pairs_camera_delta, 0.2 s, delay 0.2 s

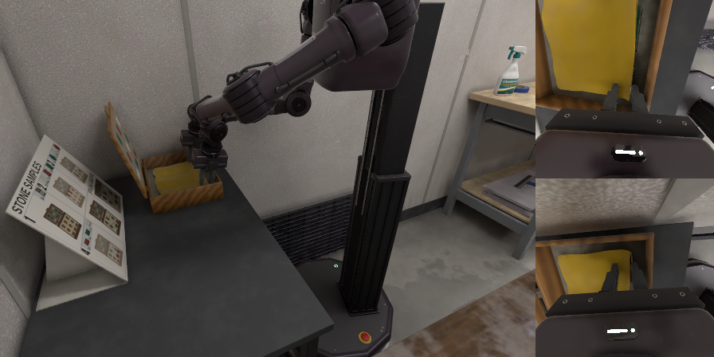R -298 -79 1214, -24 80 55, 89 -5 46, 22. L -216 11 1059, -23 80 56, 89 -6 45, 22. Base. Camera 1393, -1 -86 -50

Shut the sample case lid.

R: position x=-8 y=-52 z=-40 rotation rx=+1.4 ry=-4.3 rz=+0.3 | L: position x=+13 y=-40 z=-45 rotation rx=-0.3 ry=-1.0 rz=-1.3 | base forward=+0 left=+0 turn_left=+0.0
